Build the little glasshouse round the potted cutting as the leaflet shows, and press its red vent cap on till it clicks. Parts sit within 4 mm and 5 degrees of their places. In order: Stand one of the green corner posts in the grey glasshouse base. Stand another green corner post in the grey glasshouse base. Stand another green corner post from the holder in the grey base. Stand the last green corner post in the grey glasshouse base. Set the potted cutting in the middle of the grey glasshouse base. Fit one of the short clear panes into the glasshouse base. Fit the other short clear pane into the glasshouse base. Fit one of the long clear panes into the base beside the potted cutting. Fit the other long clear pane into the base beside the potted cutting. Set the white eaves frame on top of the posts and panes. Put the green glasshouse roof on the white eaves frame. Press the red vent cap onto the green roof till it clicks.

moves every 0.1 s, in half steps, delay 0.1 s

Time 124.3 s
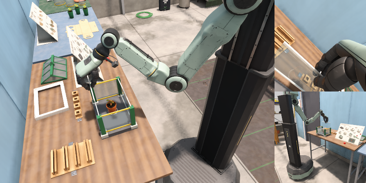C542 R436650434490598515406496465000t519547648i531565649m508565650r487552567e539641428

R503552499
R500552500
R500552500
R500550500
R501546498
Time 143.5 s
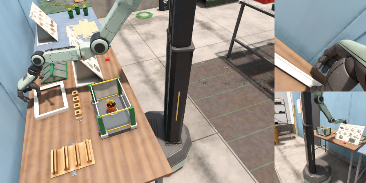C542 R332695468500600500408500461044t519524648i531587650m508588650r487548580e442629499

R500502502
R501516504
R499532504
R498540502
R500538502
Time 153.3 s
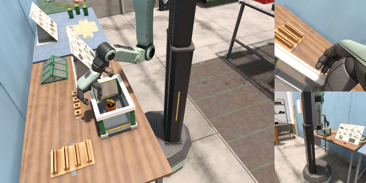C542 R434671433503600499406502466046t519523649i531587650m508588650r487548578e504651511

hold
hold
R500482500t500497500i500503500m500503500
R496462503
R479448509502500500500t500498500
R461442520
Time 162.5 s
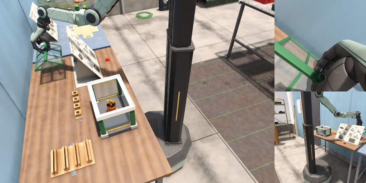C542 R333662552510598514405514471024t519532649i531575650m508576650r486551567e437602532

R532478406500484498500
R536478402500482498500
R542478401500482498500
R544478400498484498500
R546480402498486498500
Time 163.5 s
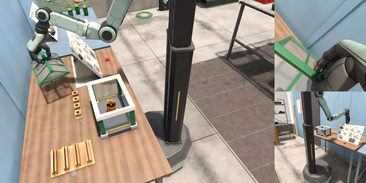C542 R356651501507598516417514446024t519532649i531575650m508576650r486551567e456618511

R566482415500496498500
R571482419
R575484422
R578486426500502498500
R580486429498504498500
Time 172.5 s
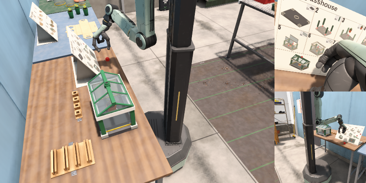C542 R432672563512598483401513505050t519521649i531591650m508591650r487548580e506631508

R501556585500512512500
R497558577502512512500
R494554566501512510500
R494548552501510508500
R493542533501508506500
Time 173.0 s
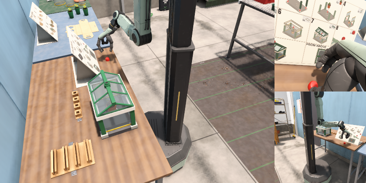C542 R432687584500598480401503516050t519521649i531591650m508591650r487548580e501630517

R493536517501506504500
R495524507
hold
hold
R500500500500500500500
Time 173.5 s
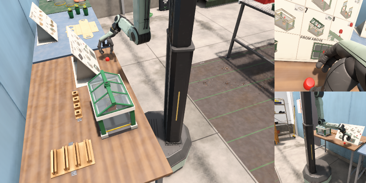C542 R431694588496598480402500519050t519521649i531591650m508591650r487548580e500630521

hold
hold
R499510496
R499528494
R497540492
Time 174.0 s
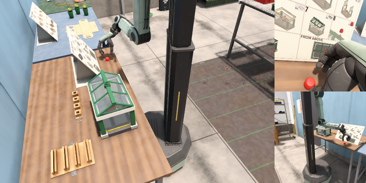C542 R431696587496598480402500519050t519521649i531591650m508591650r487548580e500630521

R497544490
R499540490
R499530492
R499516496
hold
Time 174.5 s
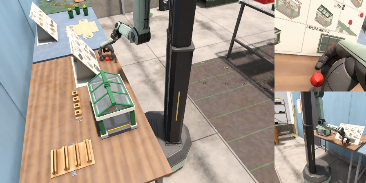C542 R430706585496598480402500519050t519521649i531591650m508590650r487548580e499630521

hold
R500502500t500502500i500497500m500498500
Rt500505500i500494500m500495500
Rt500505500i500494500
Rt500505500i500494500m500495500
Rt500504500i500494500m500495500
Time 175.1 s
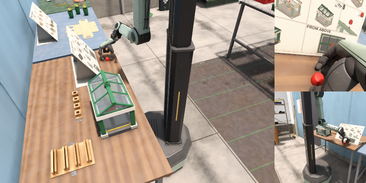C542 R430706585496598480402500519042t519525649i531586650m508587650r487548580e499630521

Rt500504500i500494500m500495500
Rt500504500i500494500m500495500
Rt500504500i500494500m500496500
Rt500505500i500494500m500496501
Rt500501500i500498500m500496501
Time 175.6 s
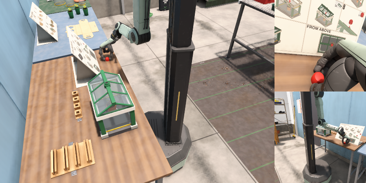C542 R430706585496598480402500519029t519531649i531576651m508580649r487548580e499630521

Ri500499499m500495500
Rm500494500
Rm500494500
Rt501508498i499496499m500498499
Rt501516496i499493498m499496497r500500497
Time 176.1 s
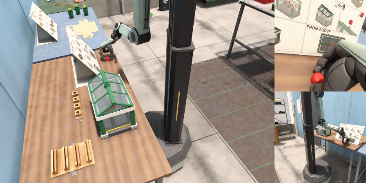C542 R430706585496598480402500519027t519530649i531575650m508575650r487548580e499630521

Rt502523494i498490497m499493496r500500496
R500498500i498489497m499491496
R500484500r500500497
R500470500r500500497
R500466500r500500497
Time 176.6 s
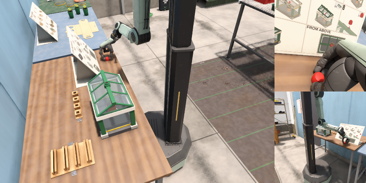C542 R430705585496598480402500519023t519533648i531575650m508576649r487548575e500630520

R500470500r500501497
R500484500r500501497
R500496500
Rt501520495r500501497
hold
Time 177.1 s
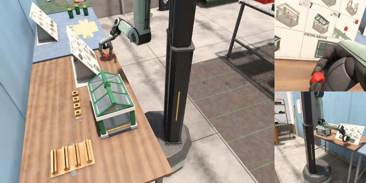C542 R430699585496598480402500519023t519533648i531575650m507576649r487549571e500630519

R500496498
R497478490500494500500r500501498
R492460477500486500500
R486446460500480500500
R481438442498476500500
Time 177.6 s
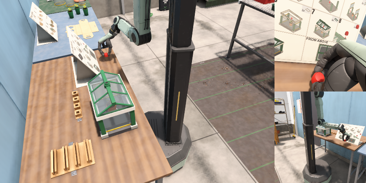C542 R429693581498598480401500512023t518533649i531575650m507576649r487551567e500630518

R479434426498474500500
R479434416498472500500
R485438411498472500500
R486440409498472500500
R488444407498472500500
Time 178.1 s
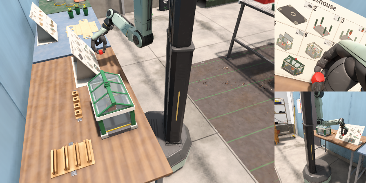C542 R424675560503598480401500487023t518533649i531575650m507576649r487551567e504631511

R490446406498472500500
R496448404496472501500
R497450401496472501500
R501454399496470501500
R505456398496470501500
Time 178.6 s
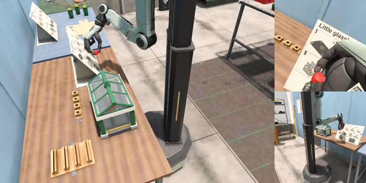C542 R423661536508598482407500464023t518533649i531575650m507576649r487551567e507631508

R509458400498472500500
R511460399498472500500
R515462397496472501500
R519464398496472499500
R523466397498470498500
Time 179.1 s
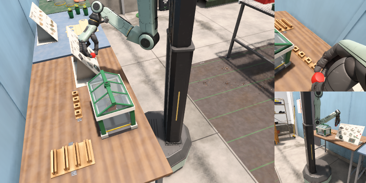C542 R426650508512598484420500440023t518533649i531575650m507576649r487551567e511630507

R527468397498470500500
R529472399496472501500
R533474398496472499500
R535478400496472499500
R538480403496472501500
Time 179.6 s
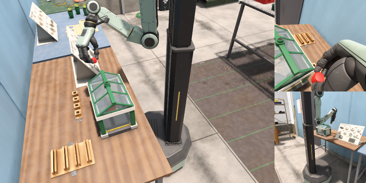C542 R434642480517598489440501420023t518533649i531575650m507576649r487551567e512630510

R542484405496472501500
R544488404496472499500
R545494408498472498500
R544498415498474498500
R542504427496476499500
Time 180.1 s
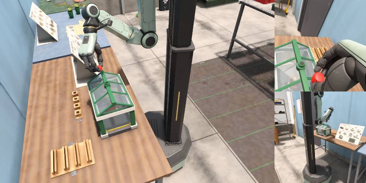C542 R446638454520598494464501407023t518533649i531575650m507576649r487551567e508631512

R536512442496478499500
R523516462496482501500
R511518478498488500500
R504512489498494498500
hold
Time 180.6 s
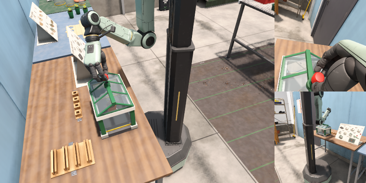C542 R454641441521598497482500402023t518533649i531575650m507576649r487551567e506631511

hold
R502508500
R502518502
R502520502
R500518500
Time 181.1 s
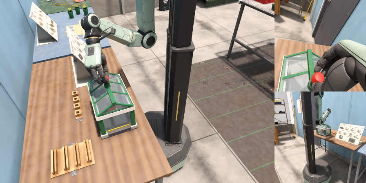C542 R454644440522598496482500402023t518533649i531575650m507576649r487551567e507631512

R500516500
R500516500
R500514500
R500510500
R500508500
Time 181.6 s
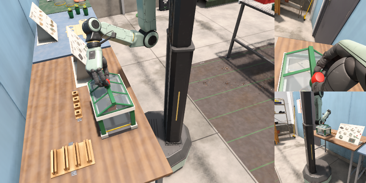C542 R455648440522598496482500402023t518533649i530574650m507576649r487551567e509631513

hold
hold
R500512500t503526491i498486495m500489496r500501500
R500516500t503527491
R500520500i498486495m500488496
R500524500t502527491
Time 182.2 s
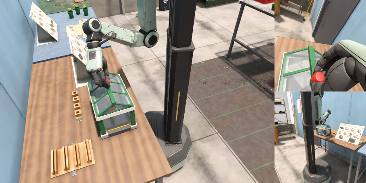C542 R455648441521598495482499402022t519534648i531574650m508575649r487552567e509630514

R500526498t503527491m500488495
R500526498
R500520500
R500514500
R500508500
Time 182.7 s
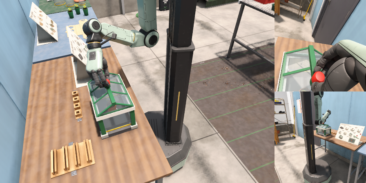C542 R455649440521598495482499402022t520533648i531573649m508575648r487552567e510630514

R500504500
R500504500
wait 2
R500500500
R500498500
R500494500
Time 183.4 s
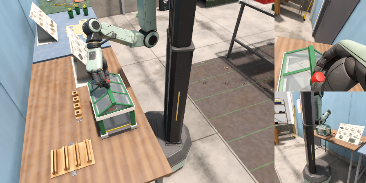C542 R455649440521598496482500402022t519533648i531574649m508575649r487552567e509631513

R500492500
hold
R500496500
hold
hold
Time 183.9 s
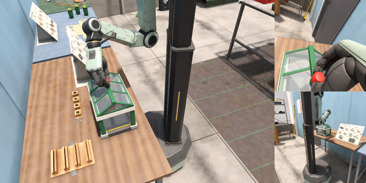C542 R455648440522598496482500402022t519533648i531574649m508575649r487552567e509631513

R500502500
R500506500
R500506500
R500504500
hold
hold
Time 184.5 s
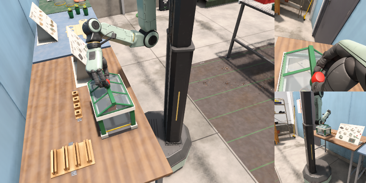C542 R454649440521598496482499402022t519533648i531574649m508575649r487552567e509630513

Rt502514497i499493498m499494498
Rt499500500i500499500m500499500
Rt500499500i500501500m500501500
hold
Rt500500499i500501500m500501500
Ri500501500m500501500
Rt500496500i500506500m500505500r500500501
Rt500492500i500513499m500511500r500498505
Rt500489501i499514500m500514501r500499506
Rt500494501m500509501r500499506
